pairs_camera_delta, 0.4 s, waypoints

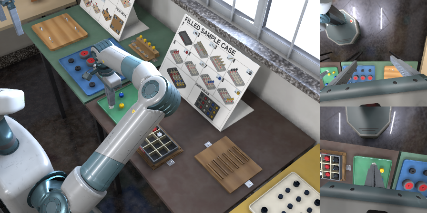R -197 -19 1426, 1 68 74, -59 -59 55, 2. L -600 -330 1415, 1 68 73, -70 -52 49, 128. Base. Camera 1093, -1 -68 -74

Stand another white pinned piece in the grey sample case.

R: position x=+105 y=+56 z=-88 rotation rx=+0.2 ry=+0.0 rz=+0.0 grip=-2 | L: position x=+0 y=+0 z=+0 rotation rx=+0.1 ry=+0.0 rz=+0.0 | base forward=+0 left=+0 turn_left=+0.0
